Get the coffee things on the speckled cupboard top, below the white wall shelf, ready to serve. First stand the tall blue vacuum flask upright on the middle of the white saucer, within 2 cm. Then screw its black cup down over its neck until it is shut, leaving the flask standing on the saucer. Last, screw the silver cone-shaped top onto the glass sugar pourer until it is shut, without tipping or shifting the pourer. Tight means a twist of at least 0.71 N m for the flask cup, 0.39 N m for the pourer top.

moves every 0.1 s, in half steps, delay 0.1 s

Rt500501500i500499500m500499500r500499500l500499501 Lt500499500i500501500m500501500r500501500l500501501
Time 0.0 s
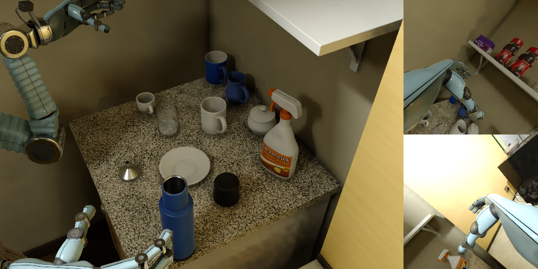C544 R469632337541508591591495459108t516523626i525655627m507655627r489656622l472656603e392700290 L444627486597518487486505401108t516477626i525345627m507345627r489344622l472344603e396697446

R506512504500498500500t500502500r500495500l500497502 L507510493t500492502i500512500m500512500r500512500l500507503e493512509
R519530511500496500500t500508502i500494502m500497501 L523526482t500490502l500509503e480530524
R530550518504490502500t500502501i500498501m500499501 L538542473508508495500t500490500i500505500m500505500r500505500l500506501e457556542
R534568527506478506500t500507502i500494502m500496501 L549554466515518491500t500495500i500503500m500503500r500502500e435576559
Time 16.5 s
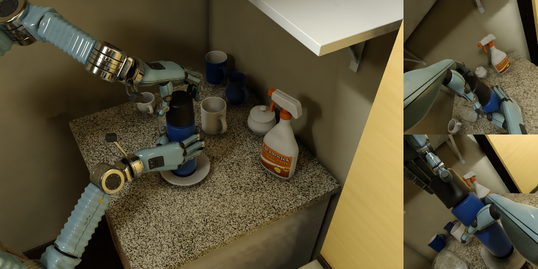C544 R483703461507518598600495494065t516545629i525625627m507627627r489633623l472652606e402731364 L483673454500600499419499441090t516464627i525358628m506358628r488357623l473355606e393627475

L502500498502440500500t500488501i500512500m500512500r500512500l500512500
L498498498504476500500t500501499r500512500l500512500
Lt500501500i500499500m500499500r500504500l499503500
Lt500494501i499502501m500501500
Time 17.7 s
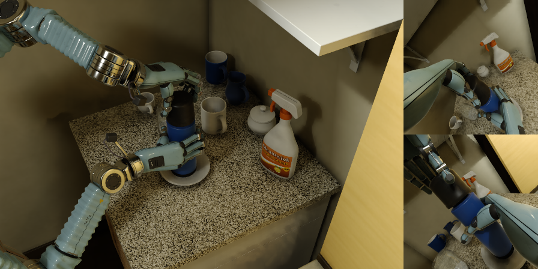C544 R483703460507518598600495494065t516545629i525625627m507627627r489633623l472652606e402731364 L483673454500600501417500444073t516454629i524364628m506364628r488369622l472366606e390626478

L498504506498590500500
L500502504498584500500
L502502504498578500500
L502502504498576500500
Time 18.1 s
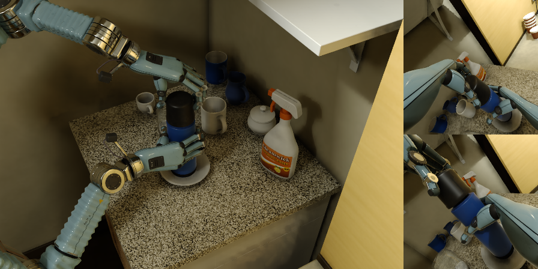C544 R483703460507518598600495494065t516545629i525625627m507627627r489633623l472652606e402731364 L483673455500600501400500509075t516455628i524364628m506364628r488369622l472366606e380633495

L504500506500574500500e527574492
L504500504500566500500e546570470
L504502502498554500500
L502502500498546500500
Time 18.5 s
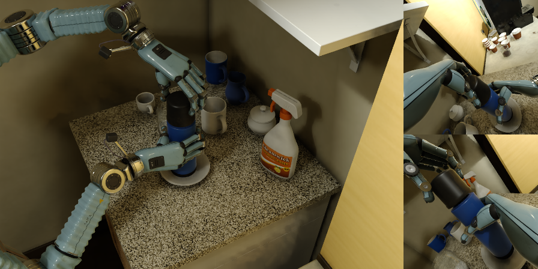C544 R483703461507518598600496494065t516545629i525625627m507627627r489633623l472652606e402731364 L483673456500600501419500559074t517455628i524364628m506364628r488369622l472366606e385647494

L504502502500544500500
L504502500500536500500
L502502498500518500500
L500502498
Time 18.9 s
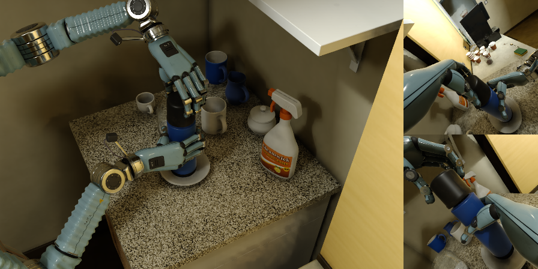C544 R483703460507518598600496494065t516545629i525625627m507627627r489633623l472652606e402731364 L484673456501600500443500582074t517455628i525364628m506364628r488369622l472366606e394647481

hold
hold
Lt499492501i500508501m500505500
Lt500499500i500501500m500501500
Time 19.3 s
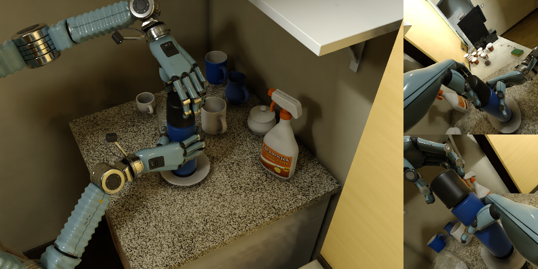C544 R483703460507518598600495494065t516545629i525625627m507627627r489633623l472652606e402731364 L483673456500600500444500583074t517455628i525364628m506364628r488369622l472366606e395646480

Lt500502500i500498500m500498500r500498500l500498500
Lt500504499i500496500m500496500r500495500l500495500
Lt500506499i500495500m500495500r500489500l500490500
Lt499506499r500490500l501493501
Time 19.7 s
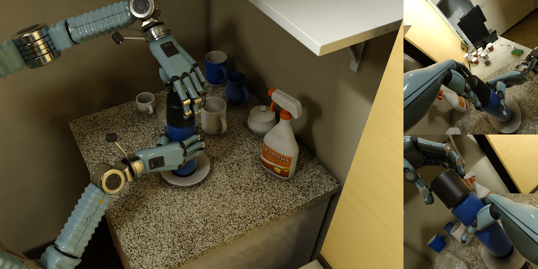C544 R483703460507518598600495494065t516545629i525625627m507627627r489633623l472652606e402731364 L483673456500600500444500583079t517458628i525362628m506362628r488368622l472365606e395646480

Lt499506499
Lt499504499l500498500
L500498500500492500500t500501500l500498499
L500498500500474502500t500499500
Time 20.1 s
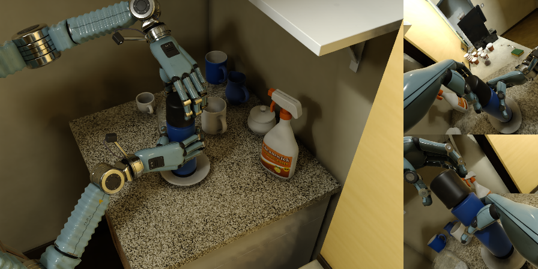C544 R483703460507518598600495494065t516545629i525625627m507627627r489633623l472652606e402731364 L484674456500600500444500583090t516465627i525358628m506358628r488357623l473356607e395646480

L496500502500460500500
L496502500500456500500
L496500498498452500500m501500500
L498500496498438498500e453472544
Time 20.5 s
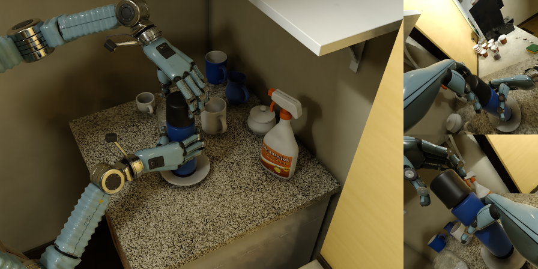C544 R483703461507518598600495494065t516545629i525625627m507627627r489633623l472652606e402731364 L483674456499600501424499566090t516465627i525358628m506358628r488357623l472355606e387649492

L496500496500426498500
L496500496500422500500e488464505
L500500494500422500500
L502498496500418498500
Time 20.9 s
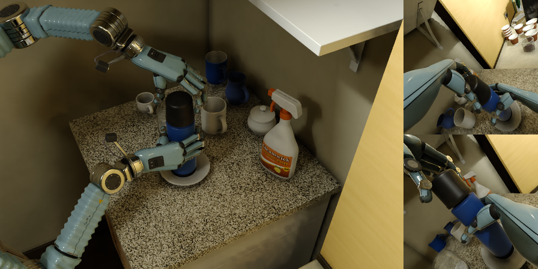C544 R483703461507518598600495494065t516545629i525625627m507627627r489633623l472652606e402731364 L483674455499600500402499518090t516465627i525358628m507358628r488357623l472355606e380641497

L502496496500412498500
Rt498508499i500489500r501497500l500499501 L504498496500408500500
L504498498502406502500m500501500r500501500l500501500
L502498496502408502500t500499500i500501500m499500500r500502500l500502500
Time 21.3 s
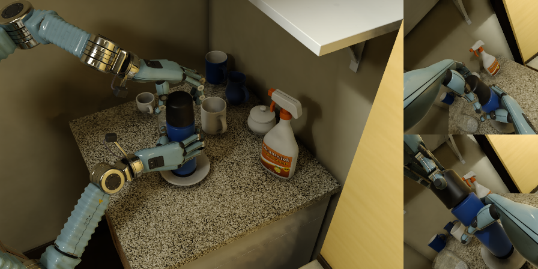C544 R483703461507518598600495494065t516544629i525625627m507627627r489633623l472652607e402731364 L483674454500600499412500453090t516465627i525358628m507358628r488357623l473355606e389635485

L502500496502412502500t500495501i500504501m500502500
L500500496502432502500t500489501i500511500m500511500r500511500l500511500
L498500498502466502500t500499500i500511500m500511500r500512500l500512500
Lt500504499i500503499m500512499r500512500l500511500
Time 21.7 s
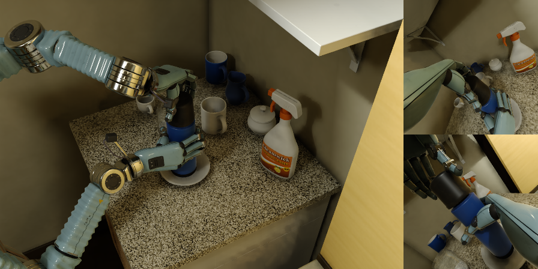C544 R483703460507518598600495494067t515542628i525625628m507627627r489633623l472651607e402731364 L484674454501600499452499412085t516462627i525361628m507359628r488359623l473357606e402635459

L498500502t500495501i499501500m500500499r500501500l500499500
Rt500510501r500497500l501500500 Lt500484502i499505501m499500500r500497500
L500500498502500500500t500477502i499510501m500503500
L500500500502516500500t501482501i499512501m500506500
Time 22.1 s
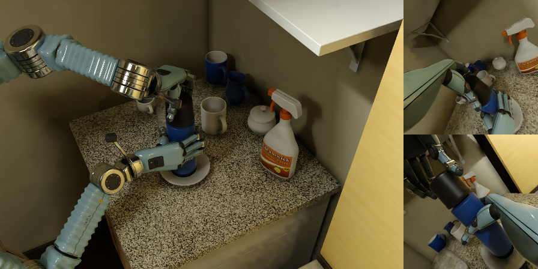C544 R483703460507518598600495494067t515542628i525625628m507627627r489633623l472651607e402731364 L484674454500600499459499409077t516458628i525365628m506364627r488369623l473366606e402635457

L498500502500550500500i499514501m500509500r500501500l500501500e473488584
L496500506500576500500
L495502508498590500500
L496502504498598500500
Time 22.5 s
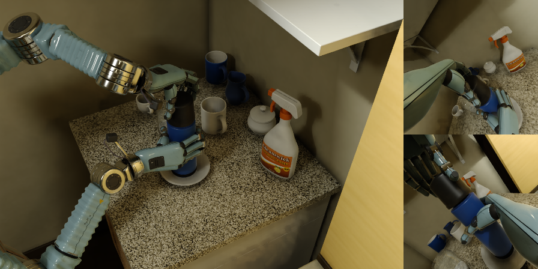C544 R483703461507518598600495494067t516543628i525625628m507627627r489633623l473652607e402731364 L484673454500600500432500427072t516453629i525365628m506364628r488369622l473366606e397634472

L498502504500600500500e430526604
L498504506498600502500
L498502506498592502500
L500502506498584500500
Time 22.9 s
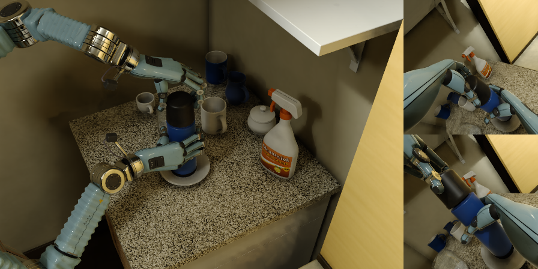C544 R483703460507518598600495494066t516543628i525625628m507627627r489633623l473652607e402731364 L483674454499600501400499493072t517453629i525365628m506364627r488369622l473366606e383639494

Rl499500500 L502502504498572498500
L502502504498554498500
L502500502498542500500
L502500502500540500500
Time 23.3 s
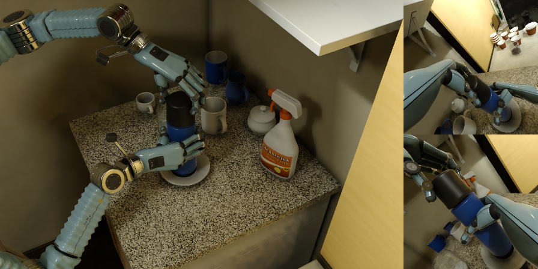C544 R483703460507518598600495494066t516543628i525625628m507627627r489633623l473651607e402731364 L483674455500600500409500542072t517453629i525365628m506364628r488369622l473366606e382647497

L502500500500540500500t498487500i499515501
L502500500500538500500
L502500500500540500500
L502500500500542500500
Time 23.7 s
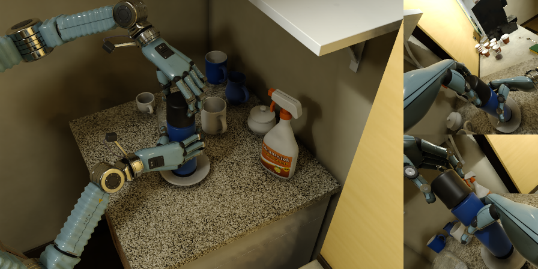C544 R483703461508518598600495493067t516543628i525625628m507628627r489633623l472651607e401731364 L483674456500600500425500566072t518453629i524365628m505364628r488369622l473366606e388649491

L500502498500534500500
Lt495488499m502508500
hold
L498502500498506500500
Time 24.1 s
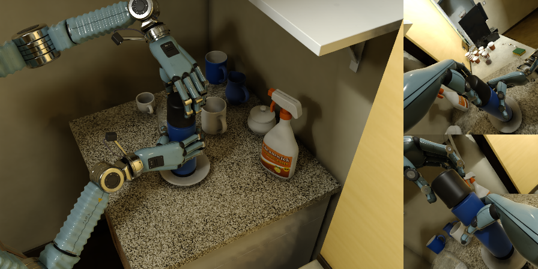C544 R483703461509518598600495492066t516543628i525625628m507627627r489632623l472651607e401731365 L484673456500600501442500582072t519453629i524364628m505364628r488369622l473366606e395647481

hold
hold
hold
R498500498502486500500 L496502498500508500500t494487499i501515500
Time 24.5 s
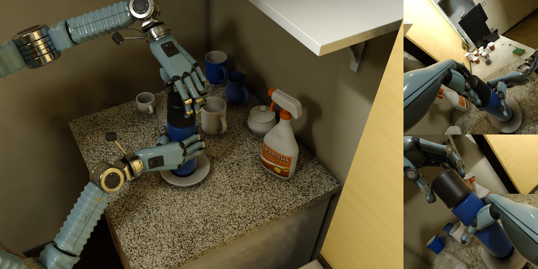C544 R483703461509518598600495492066t516543628i525625628m507627627r489632623l472651607e401731365 L484673456500600500442500582073t518453629i524364628m506364628r488369622l473366606e395647481

R498500498502474500500 L498502498500512500500
R498500496502470500500 L498502496498512500500
R498500494502472500500 L498502496498512500500
R498500496500482500500 L494502498
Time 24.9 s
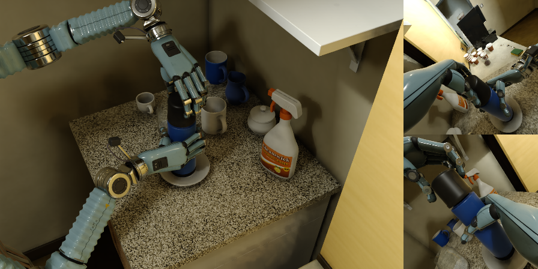C544 R483703460497518598600495504066t516543628i525625627m507627627r489632623l472651607e408728357 L484673456500600500445500584073t517454628i525364628m506364628r488369622l473366606e397645477

R498500496500490500500
hold
hold
R498500500502484500500
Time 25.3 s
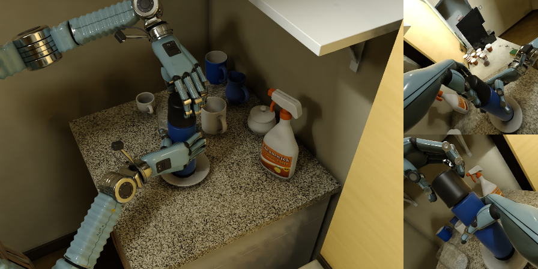C544 R482703460491518598599495510066t516544629i525625627m507626627r489632623l472651607e411726353 L484673456500600500446500584073t517453628i525364628m506364628r488369622l473366606e398644475

R496500498502476500500
R496500498500472500500
R498500498500472500500
R498500498500480500500t499510501i499489501r500497500l500501499 Lt494487500
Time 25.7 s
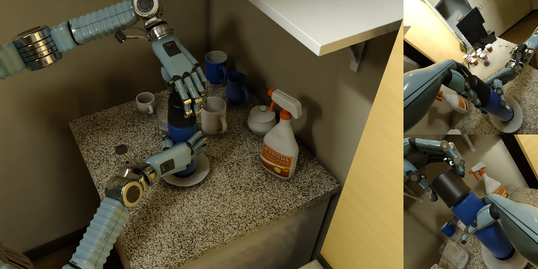C544 R481703460480518596598495521066t516544628i525625627m507626627r489632623l472651607e418721346 L484673456501600500446500584073t517454628i525364628m506364628r488369622l473366606e398644475

hold
hold
hold
R500498500500500500500
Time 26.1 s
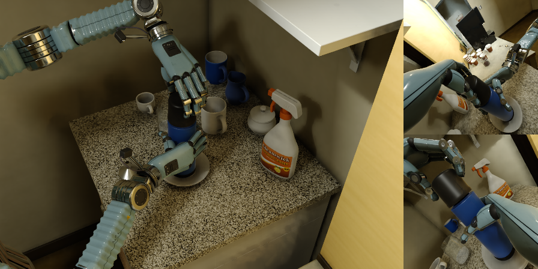C544 R481703460474518595596495528064t517545629i525625627m507626627r489632622l472651607e422716342 L484673456501600500447500585072t516453629i525364628m506364628r488369622l473366606e398644475

hold
hold
hold
R500498500500500500500
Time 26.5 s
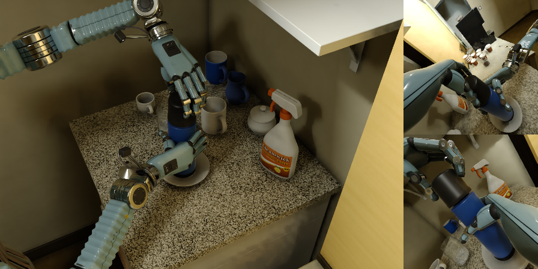C544 R481703460476518595597495526064t516545629i525625628m507626627r489631622l473651607e421718343 L484673456501600500447500585072t515453629i525364628m506363628r488369622l473366606e398644475

hold
Li500516501m502510499r500504500
hold
R500500498t499506500i499493500m500496500 Lt499491500i500511501m501507500r500502500
Rt500502500i500498500m500499500r500499500l500501500 L496502498500500502500t500497500i500503500m500502500r500499500
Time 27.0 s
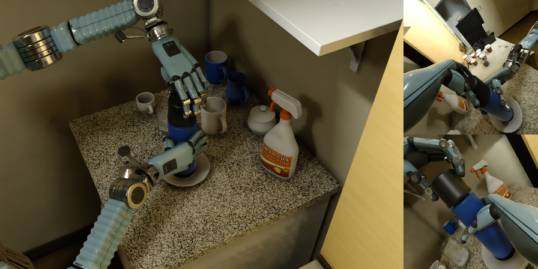C544 R482703460477518596597495524064t516544629i525624628m507626627r489631622l472651607e419719345 L484673456501600500447501585072t514453628i525365628m506364628r488370622l473366606e398644474

Rt500500501i500501500m500501500r500501500 L496502498500498502500t500501500i500498500m500499500r500497500l500499500
Rt500498500i500503500m500503500r500504500l500502498 L496500500500498500500t499503500i500497500m500497500r500496500l500496500
R498500500500496500500t501499499i500506500m500507500r500507500 L496500500500496500500t500506499i500495500m500495500r500494500l500493500
R498500500500492500500t500485497i500522499m500523499r500517500 Lt501510499i499493500m500493500r500489500l501492501
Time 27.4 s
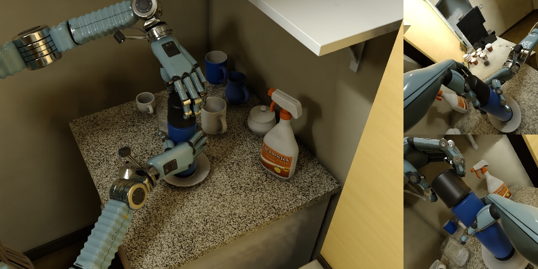C544 R482703460477518596597495525067t516543630i525626627m507627627r489632623l472651607e420718344 L484673456500600500445500584077t514455628i525362628m506361628r488368622l472365606e397645477

R498500500500490500500t500479496i499523498m500519499l500501499 L498498498t502509499i499496500m500495500
Rt500482497i500518499m500512500l500501499 Lt501505499m500500499l500497500
R500500500t500484496i500504500m500503500l500500501 L500492500500498498500t501501499l499497499
Rt500496499l500498502 L498472500500488498500
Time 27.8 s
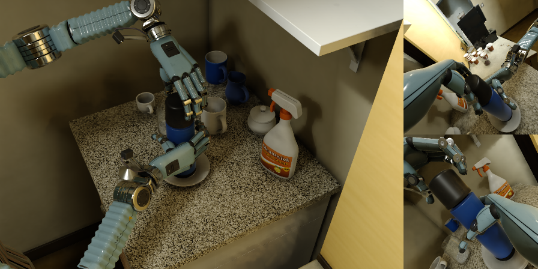C544 R481703460472518594595495529108t516523626i525651626m507648627r489649623l472654605e423715341 L484673456500600500444500583093t516465627i525356628m506355628r488357623l473356607e396646479

R500498500t500505501i500497501 L496448500500478500500
R500498500t500510502r499501500l500500501 L492426497502470498500l500499500
R504498494t500509501 L483412493502466494500t500501500
R508498473 L465420491502466494500
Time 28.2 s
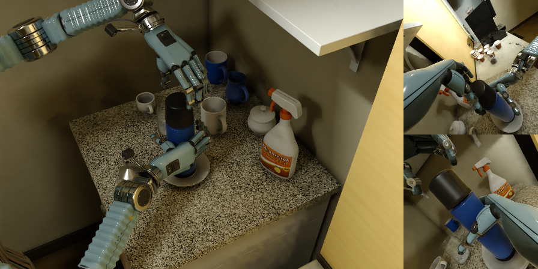C544 R482703460472518594595495530108t516525627i525649627m507649627r489650623l472652606e423715341 L483663456500600501432499573091t516464627i524356628m506357627r488357622l472353606e391643486

R512498449 L449442488502468494500t500495500i500504499m500505500r500505500l500505500e435470559
R512496423500504500500 L434476483502470494500
R503494411500510500500 L424506480502472494500t500496501i500505500m500505501l500504500
R476496422498520500500 L426534482500472494500t500499500m500502500
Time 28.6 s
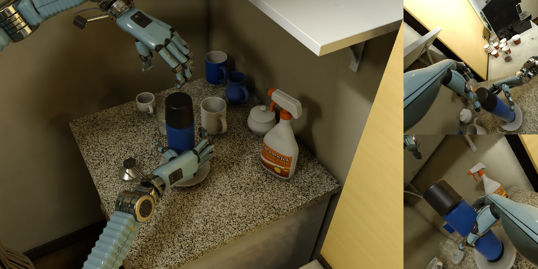C544 R484703449473518595596495528104t516528627i525649628m507649627r488650623l473652607e423711332 L473650453505600504415502553083t516460627i524360627m506361627r488360622l472358607e377637498

R455496437496530498500 L433550485498472494500
R456496455496528498500e418568509 L439562489498474494500
R468496472498520500500e447542512 L443572493498474494500
R485498489500510500500 L451582494498472494500
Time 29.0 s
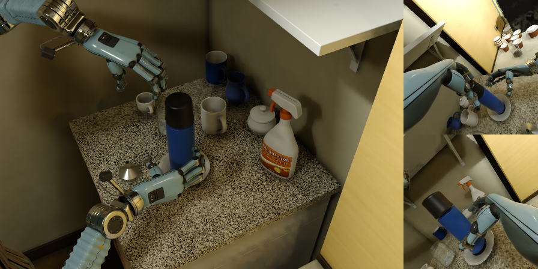C544 R478702435491521597599495510104t516528627i525649628m507649627r488650623l473651607e406723327 L458661451510599506406508533080t516459627i524362627m506363627r488361622l472359607e363638508

R496498498 L457588495496474494500t500501500
L462594499494476496500e487544511
L468600503494476496500e495550508
L474600502494476496500e504564504
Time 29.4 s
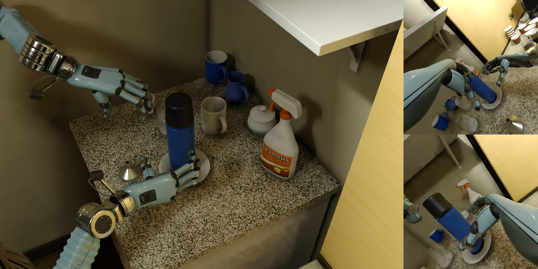C544 R476702433495521598600495506104t516528627i525649628m507649627r488650623l473651607e403726328 L450677450514599505402513515080t516459627i524363627m506363627r488361622l472359607e357647513

L478600504494478496500
L484602505494480496500
L490600505494482498500
L494588502
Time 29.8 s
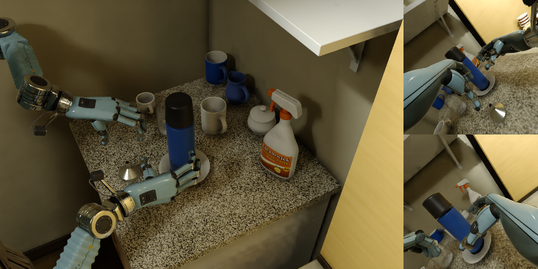C544 R476702433495521598600495506104t516528627i525649628m507649627r488650623l473651607e403726328 L444702451517598502402517495080t516460627i524363628m506363627r488361622l472359607e358663513

L498568500e496544494
L498538500500500500500e498518496
hold
hold
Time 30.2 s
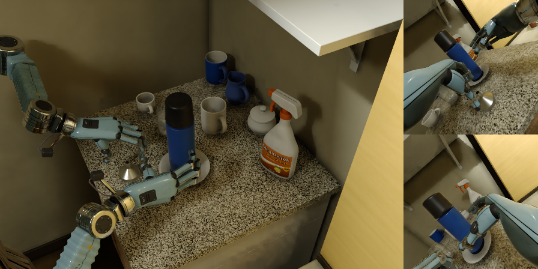C544 R476702433495521598600495506104t516528627i525649628m507649627r488650623l473651607e403726328 L443717451517598502402517490080t516460627i524363628m506363627r488361622l472359607e357674512

hold
hold
L500502500t500499500i500501500m500501500r500501500
L502516500500500506500t500498500r500505500l500505500
L504532500499500512500t500493501i500505500m500503500
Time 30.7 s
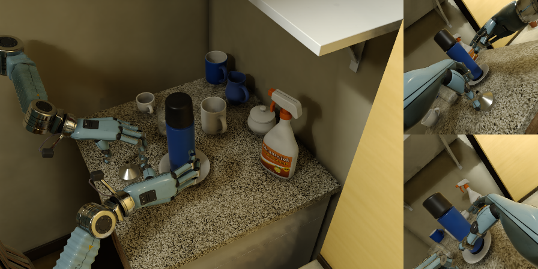C544 R476702433495521598600495506104t516528627i525649628m507649627r488650623l473651607e403726329 L443718451517599502402517490080t516459627i524363627m506363627r488362622l472359607e357674512

L504544500497500516500t500498500i500502500m500501500
L504552500497500518500t500492501i500506501m500504501
L504546500499500516500t500498500i500502500m500502500
L502534500499500512500t500501500i501500500
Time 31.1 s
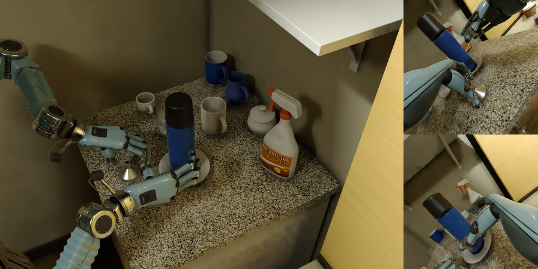C544 R476702433495521598600495506104t516528627i525649628m507649627r488650623l473651607e403726329 L444728451504600500401504490069t516453628i524368628m506366628r488366622l472364607e360676510

L500518500
Li500499500
L500500500
hold
hold
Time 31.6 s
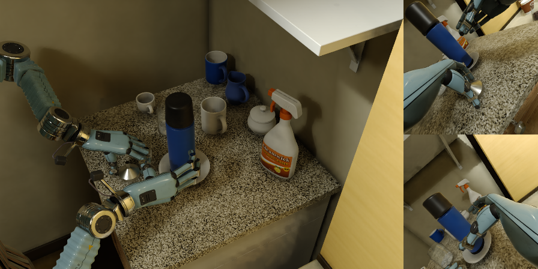C544 R476702433495521598600495506104t516528627i525649628m507649627r488650623l473651607e403726329 L444732451500600500401500490072t516455628i525367628m506367627r488366622l472364607e361678509

hold
L500502500
L500506500
L500508500
L498508500
L498508500
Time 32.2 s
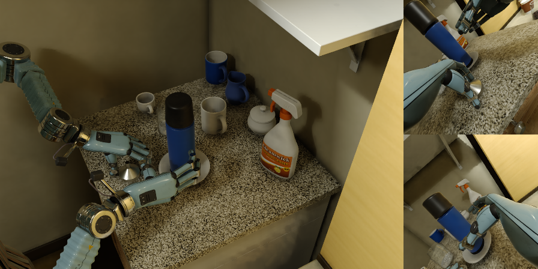C544 R476702433495521598600495506104t516528627i525649628m507649627r488650623l473651607e403726329 L444733451500600500401500490072t516455628i525367628m506367627r488366622l472364607e361678509

hold
hold
L500500500t500501500r500502500l500502500
Lt500496500i500503500m500502500r500506500l500506500
Lt500489500i500508500m500505500
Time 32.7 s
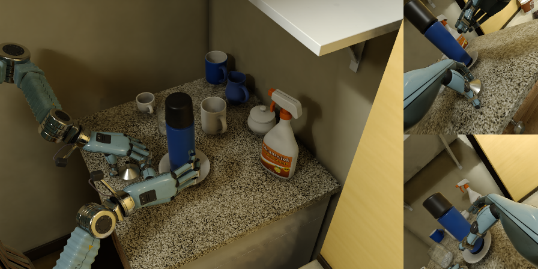C544 R476702433495521598600495506104t516528627i525649628m507649627r488650623l473651607e403726329 L444734451501600500401501490072t516455628i525367628m506367627r488367622l472365607e360679509

Lt500482500i499513500m500507500
Lt500482500i499513500m500509500r500504500l500504499
Lt501484499i499514499m500509499r500507500l500507499
Lt501485499i499515499m500509499r500507500
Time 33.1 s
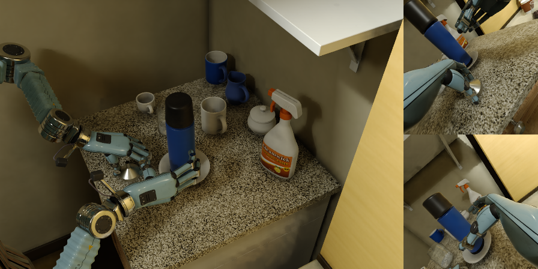C544 R476702433495521598600495506104t516528627i525649628m507649627r488650623l473651607e403726329 L444734451500600500401500490055t516444628i524373627m506373627r488374622l472372606e361679509

Ll500503500
Lt501485499
L498498500
Rt500501500r500498500l500499499 L498494500e504490502
Rt500502500i500498500m500498500 L500476502502494496500e506486502
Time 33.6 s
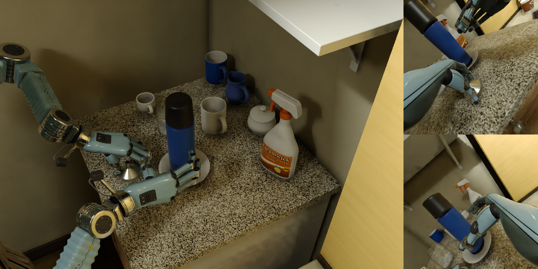C544 R476702433495521598600495506104t516528627i525649628m507649627r488650623l473651607e403726329 L444734451500600500401500490054t516444628i525374627m506373627r488380622l472377606e361679509

L500450504503488492500
Rt500503501i500497501 L498424506505482486500
Rt500499500i501500500 L499410510505478484500
Rt500500499i500500499 L505406516505476484500e524468496
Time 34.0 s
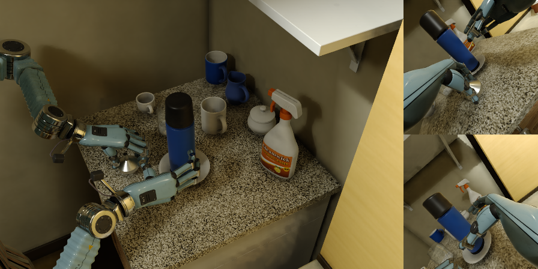C544 R476702433495521598600495506100t517531627i525647628m507648627r488649623l474647610e403726329 L444723452507600502402507481054t516444628i525374627m506373627r488380622l472377606e362676509

R496500498i500501499 L510410523505474484500e528462494
R476498496500502500500 L515416531505474486500
R452494496498506502500 L519424539505472490500
R431488514494516502500 L524434544503472492500
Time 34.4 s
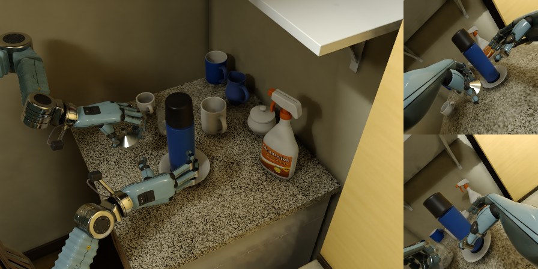C544 R474702433496521598600495505100t517531626i525647627m507648627r488649623l474647610e401727329 L446704458518598508409520464054t516444628i525374627m506373627r488380622l472377606e367669508

R423484536490526505500e438548603 L528444550504472494500
R424482556491532507500e458536626 L531454556504474496500
R431482570491532507500e494512623 L533464556502476496500
R444486581490528505500e529492616 L534472553500476498500
